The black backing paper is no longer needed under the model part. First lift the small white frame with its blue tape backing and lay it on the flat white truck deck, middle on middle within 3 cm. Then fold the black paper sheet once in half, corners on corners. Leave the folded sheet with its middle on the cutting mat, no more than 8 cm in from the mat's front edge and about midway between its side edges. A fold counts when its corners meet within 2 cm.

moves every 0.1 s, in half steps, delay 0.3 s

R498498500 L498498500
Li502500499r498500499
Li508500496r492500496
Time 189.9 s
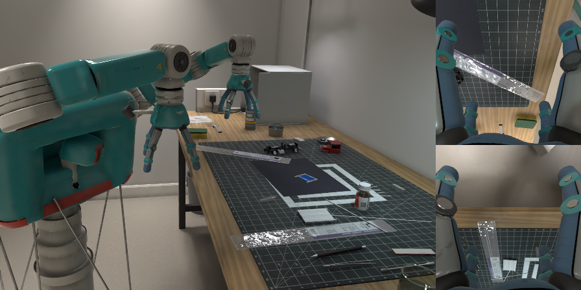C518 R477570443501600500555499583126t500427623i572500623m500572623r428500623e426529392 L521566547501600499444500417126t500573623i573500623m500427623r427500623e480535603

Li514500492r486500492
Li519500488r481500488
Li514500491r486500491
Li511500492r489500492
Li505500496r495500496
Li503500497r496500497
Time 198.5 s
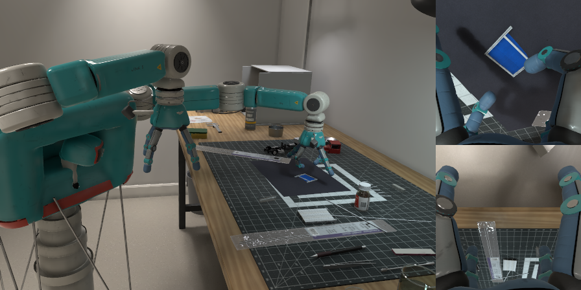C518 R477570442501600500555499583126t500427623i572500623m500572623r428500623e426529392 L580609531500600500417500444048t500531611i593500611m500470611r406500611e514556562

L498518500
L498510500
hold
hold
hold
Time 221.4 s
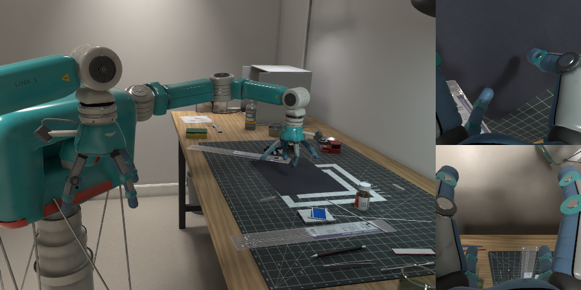C518 R453569397501600500555499583126t500427623i572500623m500572623r428500623e393533360 L565606538500600500521500402060t500537623i596500609m500463623r404500609e506552581

hold
L498500502
hold
L498500500500500500500
hold
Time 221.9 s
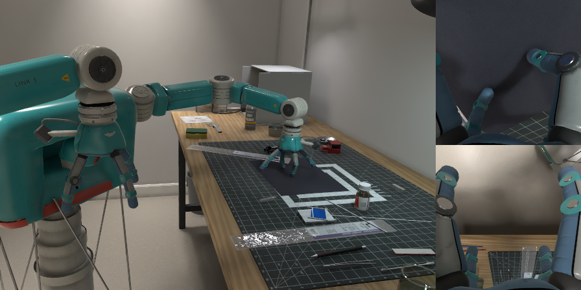C518 R453569397501600500555499583126t500427623i572500623m500572623r428500623e393533360 L565614540500600500524500403060t500536623i596500609m500463623r404500609e506554582

R498496500
R498494502 Lt500501501
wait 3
L500500500
L508502498500506500500
L519502494500514500500
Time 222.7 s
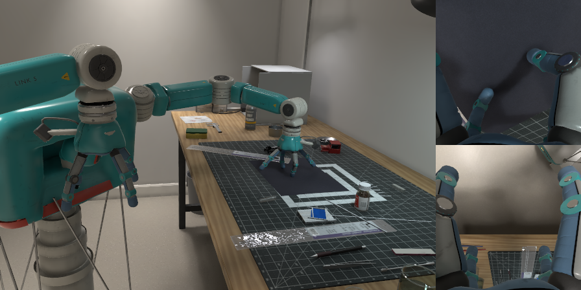C518 R453569397501600500555499583126t500427623i572500623m500572623r428500623e393533360 L565614540500600500524500403060t500536623i596500609m500463623r404500609e506554582

R500498500 L523502491502516502500
L522502489502516502500
L518504490500516500500
L515504493500516500500t500503500
L503504493502514500500
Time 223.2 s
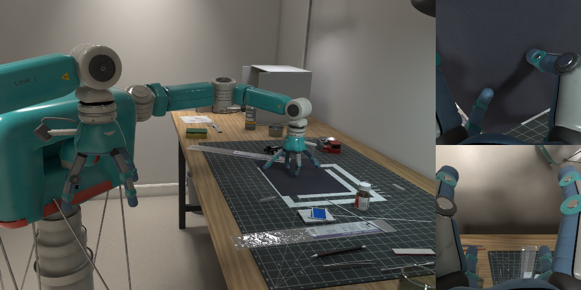C518 R453569397501600500555499583126t500427623i572500623m500572623r428500623e393533360 L569614539500600500515500401059t500535623i596500609m500463623r404500609e508555579

L488504492502510500500t500504501
L460504494t500504501m500500501
L433504500500504502500
L419504503
L413504502t500503501
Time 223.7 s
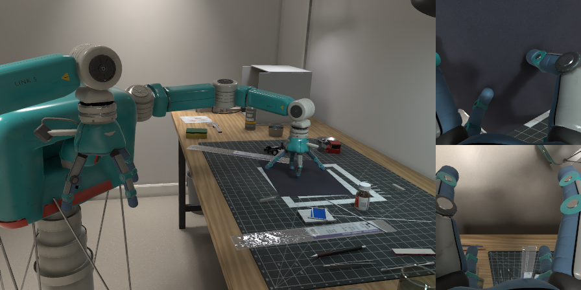C518 R453569397501600500555499583126t500427623i572500623m500572623r428500623e393533360 L569614537500600500504500400059t500536623i596500609m500463623r404500609e509556576

L410504500
L411504502m500497501
L413504502
L412504500t500501500
L410504500500502502500m500496500
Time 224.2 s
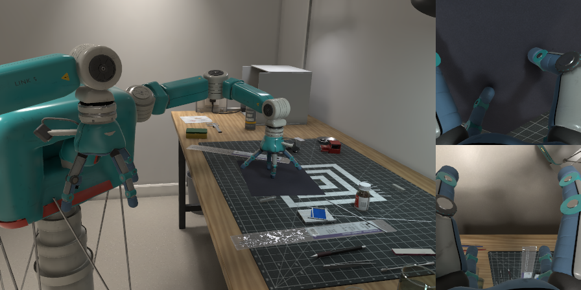C518 R453569397501600500555499583126t500427623i572500623m500572623r428500623e393533360 L548614536501600500503500400059t500538623i596500609m500465623r404500609e501550589

L411504502500504502500
L410504500500504502500m500496501
L410504500500504502500m500496501
L412504500502504502500
L415504495500504502500m500496501
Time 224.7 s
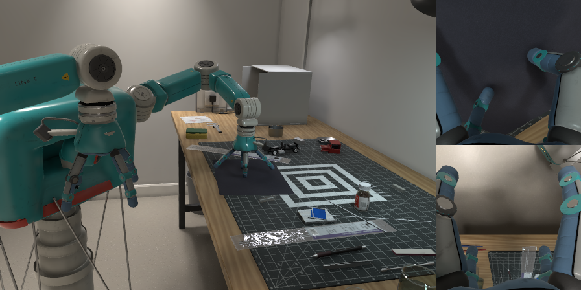C518 R453569397501600500555500583126t500427623i572500623m500572623r428500623e393533360 L525614536501600500501500400060t500537623i596500609m500464623r404500609e492543597

L423504475500504502500
L439504452t500502501m500496501
L461506433
L476506423500502502500
L486504433498506500500t500497499m500508499
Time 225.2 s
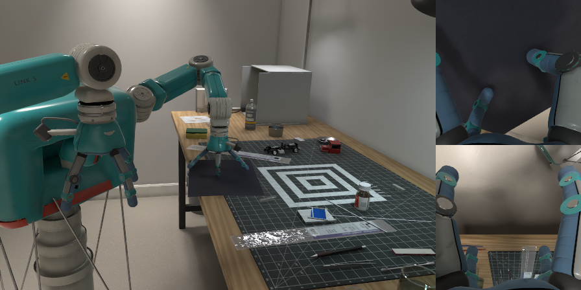C518 R453569397501600500555500583126t500427623i572500623m500572623r428500623e393533360 L504614532501600500498500400060t500536623i596500609m500463623r404500609e487539600

L494504450496510501500t500492498i496500504m500516498r504500504
L497500468498514500500i495500504r505500504
L499500476500520500500t500495500i495500504m500509499r505500504
L501500477500522500500i495500504r505500504
L502500479498522500500i495500504r505500504
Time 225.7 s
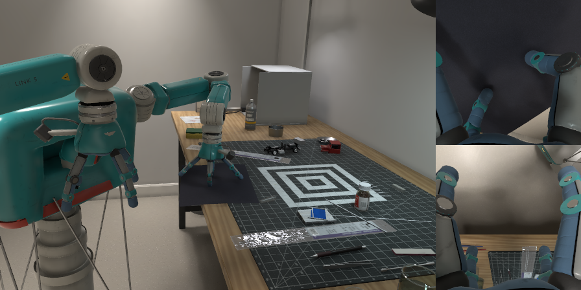C518 R453569397501600500555500583126t500427623i572500623m500572623r428500623e393533360 L499615516500600500492500400055t500532622i595500610m500465622r406500610e501551588

L502502479500522500500t500500501r504500503
L500502480500520500500i499500500m500500501r501500500
L500502482500518500500i502500498r497500498
L501502484500516500500
L502502489500510500500i504500497r497500498
